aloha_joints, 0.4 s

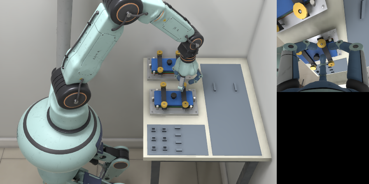R joints -21 16 113 -6 42 78, 388 154 69, 0 0 -100, 61 -80 0, 33, tips 0 -24 132, 21 12 133, -21 13 133. Torso joints 192. Base. Camera 194 -843 1209, 0 64 -77, 100 -1 -1
[-0.366, 0.276, 1.973, -0.104, 0.726, 1.360, 0.23, 0.000, -0.024, 0.132, 0.021, 0.012, 0.133, -0.021, 0.013, 0.133, 0.192, 0.000, 0.000, 0.000]

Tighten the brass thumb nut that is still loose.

[-0.294, 0.241, 2.015, -0.086, 0.708, 0.312, 0.23, 0.000, -0.024, 0.132, 0.021, 0.012, 0.133, -0.021, 0.013, 0.133, 0.192, 0.000, 0.000, 0.000]
